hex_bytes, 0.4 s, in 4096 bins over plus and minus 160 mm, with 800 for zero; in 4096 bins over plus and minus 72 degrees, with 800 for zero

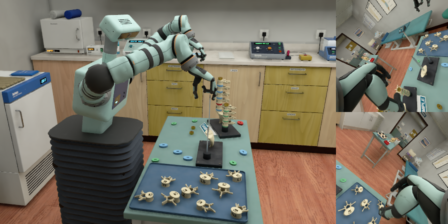R 126 352 1052, 0 100 0, 95 0 -30, 31, tips 13 10 105, 13 70 106, 5 36 63. L 136 326 1522, 0 100 -1, -82 1 58, 26, tips 13 -12 90, 13 -66 91, 5 -36 63. Base. Camera 724, 0 36 93, 100 1 0

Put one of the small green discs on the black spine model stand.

5B6A95C518067F9852A237FF81C8008007D78008057FD7FB5727D1CBB7F67FA933B9680080880780080180E7F98037EE800800800
